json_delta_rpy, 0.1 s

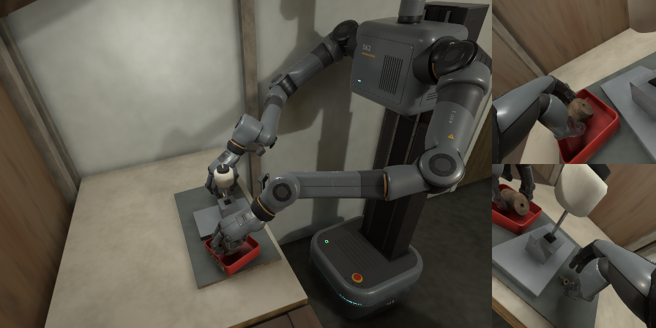R 675 -29 55, 4 1 -100, 99 11 4, 35, tips 17 20 124, 26 72 125, 6 73 125, -13 40 67. L 734 192 52, 18 -16 -97, -98 -5 -17, 42, tips 17 -17 124, 26 -75 125, 6 -75 124, -14 -43 56. Base. Camera 855 707 653, -28 -78 -55, -92 38 -6

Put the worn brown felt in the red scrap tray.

{"right": {"position": {"x": 0.2, "y": -0.2, "z": -6.3}, "rotation": {"roll": -0.1, "pitch": 0.0, "yaw": 2.3}, "grip": 0.28, "thumb": {"thumb_x": 0.0, "thumb_y": 3.2, "thumb_z": 0.0}, "index": {"index_x": -0.3, "index_y": -4.2, "index_z": 0.0}, "middle": {"middle_x": 0.0, "middle_y": -2.6, "middle_z": 0.0}}, "left": {"grip": 0.45, "middle": {"middle_x": 0.0, "middle_y": -1.4, "middle_z": 0.2}}}
